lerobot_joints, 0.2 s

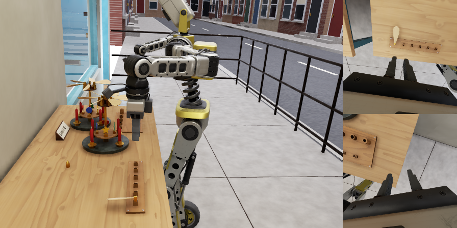R joints 88 80 -102 126 -100 67 4, 359 -290 151, 15 14 -98, 69 -73 0, 40. L joints 87 120 -84 74 -89 93 -37, 107 707 240, 1 -1 -100, 15 -99 1, 20. Torso joints 469. Base. Camera -89 1555 610, 10 -94 -33, -99 -13 5
{"right_j1.pos": 88.0, "right_j2.pos": 79.8, "right_j3.pos": -102.5, "right_j4.pos": 126.0, "right_j5.pos": -99.8, "right_j6.pos": 66.8, "right_j7.pos": 4.2, "right_grip.pos": 37, "left_j1.pos": 87.1, "left_j2.pos": 120.1, "left_j3.pos": -84.4, "left_j4.pos": 74.4, "left_j5.pos": -88.8, "left_j6.pos": 93.4, "left_j7.pos": -37.2, "left_grip.pos": 18, "t1.pos": 468.7, "forward.pos": 0.0, "left.pos": 0.0, "turn_left.pos": 0.0}

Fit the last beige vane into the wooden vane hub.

{"right_j1.pos": 88.1, "right_j2.pos": 79.8, "right_j3.pos": -102.4, "right_j4.pos": 126.0, "right_j5.pos": -99.7, "right_j6.pos": 66.9, "right_j7.pos": 4.1, "right_grip.pos": 37, "left_j1.pos": 89.2, "left_j2.pos": 117.8, "left_j3.pos": -95.9, "left_j4.pos": 67.3, "left_j5.pos": -86.9, "left_j6.pos": 83.9, "left_j7.pos": -37.5, "left_grip.pos": 18, "t1.pos": 468.6, "forward.pos": -0.1, "left.pos": 0.0, "turn_left.pos": 0.0}
